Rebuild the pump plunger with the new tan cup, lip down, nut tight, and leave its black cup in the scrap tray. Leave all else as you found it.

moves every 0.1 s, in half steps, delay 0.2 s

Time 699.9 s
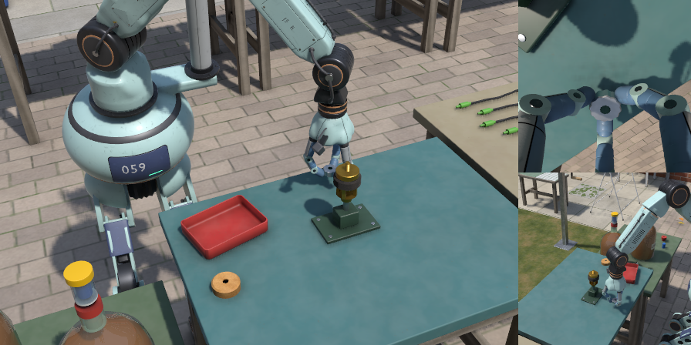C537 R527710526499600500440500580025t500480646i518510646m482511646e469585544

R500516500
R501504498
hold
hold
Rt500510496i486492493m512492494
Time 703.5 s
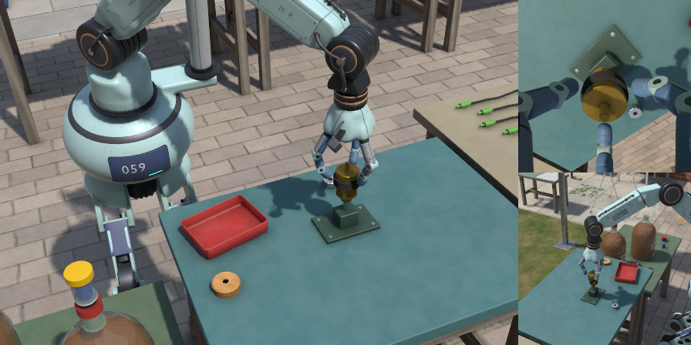C537 R532684493500600500441500581059t500462647i533519646m468519647e464587535

Rt500501500m504498500
Rt500504499i497498499m505497499
Rt500509497i493496497m510494496
Rt500513495i487493494m515492493
hold
R500492500i487493495
R500480500m513491494
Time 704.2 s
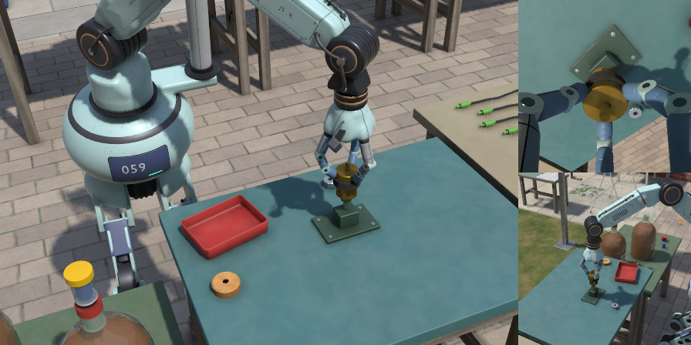C537 R532684493500600500441500581039t500473646i525514646m476514646e464587535

R500466500
R500454500
R493456495
R483466487500502500500
R465484474500504500500
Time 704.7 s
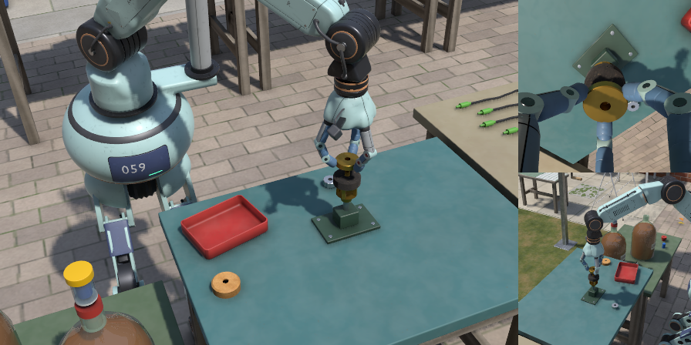C537 R532677493500600500441500581039t500473646i524514646m476514646e463585536

R447502460500506500500
R435518452500506500500
R430536448500506500500
R432550448500506500500
R437564452499506502500
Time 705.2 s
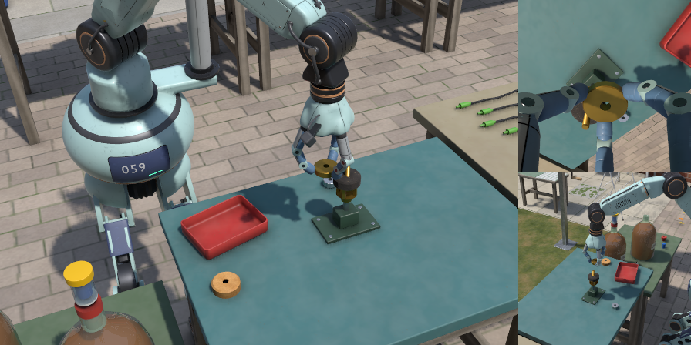C537 R519676483500600500444500583039t500473646i524514646m476514646e456582533

R445574460499506502500
R455584468500506500500
R464590476500506500500
R477594483499506502500
R487586489497506501500
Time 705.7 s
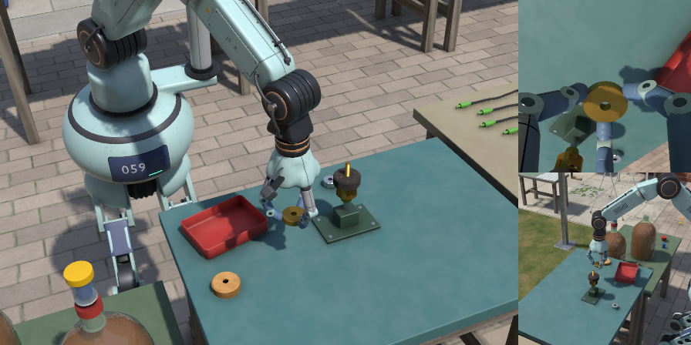C537 R504696472500600501449500586039t500473646i524514646m476514646e453586525

R493570495498504499500
R496550500
R499530502
R502514501
hold
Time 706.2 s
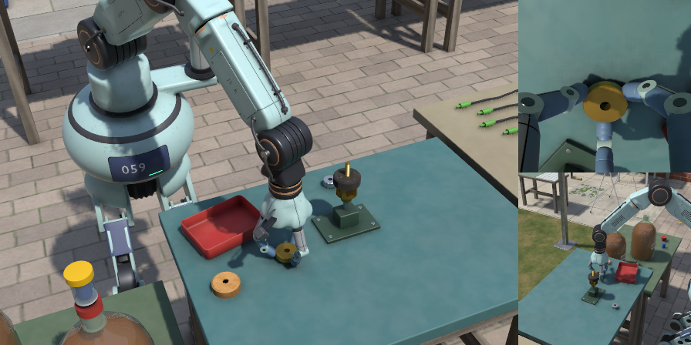C537 R501715470500600500452500588039t500473646i524514646m476514646e456595518

hold
R500502500t500508497i490494496m510493496
Rt500503499i497498499m503498499
Rt500499500i501501500m499501500
Rt500497500i503502500m497502500
Rt500495500i504503500m496502500
R500502500t500492500i507504500m493504500
Rt500492500i507504500m493504500
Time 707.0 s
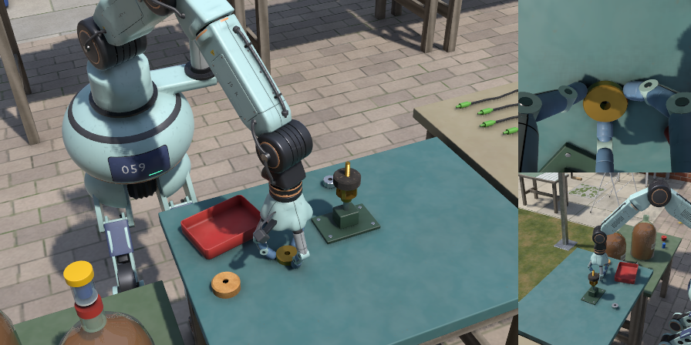C537 R502716470500600500452500588044t500471646i526515646m474515646e457596518

Rt500493501i506503501m493504501
R500500500t500495500i505502501
R500486500t500497500i503501501m497501501
R500468500t500502500i499499500m501499500
R503440503t500502500i498499500m501499500
